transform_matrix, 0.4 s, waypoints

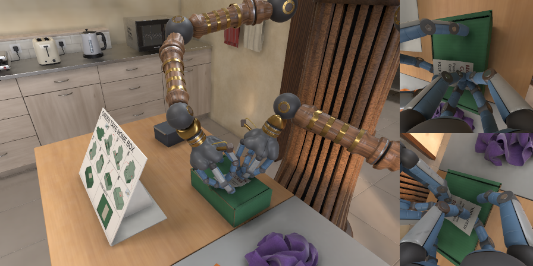R 613 3 906, -38 39 -84, 73 -43 -53, 4, tips 0 -2 162, 47 0 178, -1 22 180, -132 0 166. L 539 2 898, 35 -24 -90, -75 -66 -11, 0, tips 0 10 176, 7 -1 177, -3 -10 178, -9 2 176. Base. Camera 1117 470 1487, -55 -67 -50, -77 64 -1
right matrix: 0.571 0.728 -0.379 0.613 0.812 -0.434 0.389 0.003 0.119 -0.531 -0.839 0.906; gripper: 0.004; thumb: 0.000 -0.002 0.162; index: 0.047 0.000 0.178; middle: -0.001 0.022 0.180; ring: -0.132 0.000 0.166
left matrix: 0.565 -0.746 0.352 0.539 -0.714 -0.656 -0.245 0.002 0.414 -0.113 -0.903 0.898; gripper: 0.000; thumb: 0.000 0.010 0.176; index: 0.007 -0.001 0.177; middle: -0.003 -0.010 0.178; ring: -0.009 0.002 0.176
base: 0.000 0.000 0.000

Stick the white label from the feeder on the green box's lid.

right matrix: 0.570 0.734 -0.370 0.615 0.813 -0.435 0.388 0.002 0.124 -0.522 -0.844 0.906; gripper: 0.016; thumb: 0.000 -0.019 0.167; index: 0.048 0.000 0.178; middle: 0.001 0.016 0.179
left matrix: 0.568 -0.747 0.346 0.538 -0.715 -0.656 -0.243 0.002 0.409 -0.110 -0.906 0.892; thumb: 0.000 -0.013 0.159; index: -0.030 0.000 0.147; middle: 0.000 0.029 0.147; ring: 0.028 0.000 0.147
